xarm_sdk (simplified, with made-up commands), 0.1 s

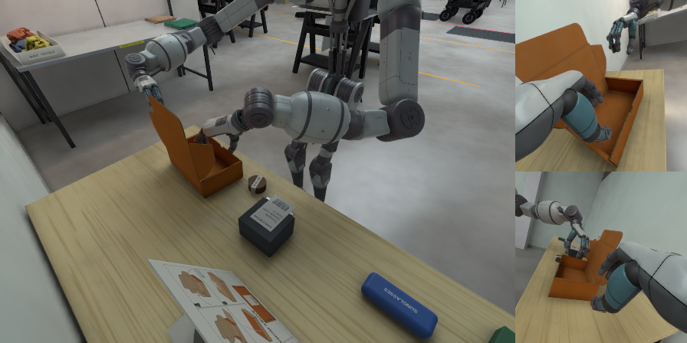R 724 -243 155, 1 57 -82, 34 77 54, 56, tips 21 20 153, 30 96 155, 6 96 154. L 674 61 123, -6 -27 -96, -70 70 -15, 62, tips 21 -17 153, 30 -99 154, 6 -100 154. Base. Camera 1031 682 643, -48 -56 -67, -75 66 -2
right.set_servo_cartesian([724.0, -243.2, 154.6, 146.8, -10.7, 163.1])
right.set_gripper_position(400)
right.move_thumb(21.2, 19.6, 153.2)
right.move_index(29.9, 95.8, 154.5)
right.move_middle(6.0, 96.1, 154.4)
left.set_servo_cartesian([673.8, 60.9, 122.9, -171.3, -13.4, -136.9])
left.set_gripper_position(440)
left.move_thumb(21.5, -17.1, 153.0)
left.move_index(29.8, -98.8, 154.3)
left.move_middle(6.2, -99.5, 154.3)
base.move(0.0, 0.0, 0.0)

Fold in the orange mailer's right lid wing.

right.set_servo_cartesian([769.9, -255.9, 150.7, 146.6, -11.1, 163.2])
right.set_gripper_position(402)
right.move_thumb(21.4, 19.6, 153.2)
right.move_index(29.9, 96.0, 154.5)
right.move_middle(5.9, 96.6, 154.4)
left.set_servo_cartesian([685.1, 38.2, 115.5, -174.6, -8.0, -143.8])
left.set_gripper_position(444)
left.move_thumb(21.6, -16.8, 153.0)
left.move_index(29.8, -99.0, 154.3)
left.move_middle(6.2, -99.6, 154.3)
base.move(0.0, -0.1, 0.0)
